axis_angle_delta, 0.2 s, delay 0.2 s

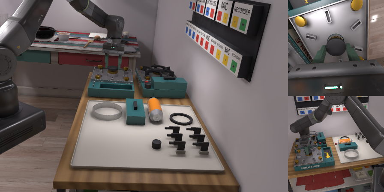R 676 -102 104, 0 0 -100, -36 93 0, 55. Base. Camera -517 -817 532, 85 37 -39, 43 -90 10

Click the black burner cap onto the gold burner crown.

position: 0.0 0.0 -1.5; rotation: 0.34 -0.94 -0.03 0.1; gripper: 4.5
